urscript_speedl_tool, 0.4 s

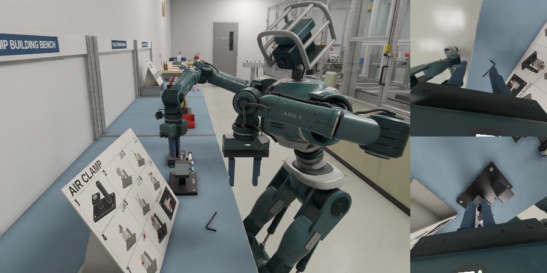R -111 388 1031, 2 100 0, 50 -1 86, 14. L 101 337 694, -1 100 0, -100 -1 -5, 50. Base. Camera 517, 0 30 95, 100 0 0

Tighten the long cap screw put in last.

speedl(in_tool([-0.003, -0.009, 0.000, -0.01, 0.00, -1.05]), a=5) # right
rq_move(224) # right
speedl(in_tool([0.000, 0.000, 0.000, 0.00, 0.00, 0.00]), a=5) # left
rq_move(139) # left
set_base([0.000, 0.000, 0.000])
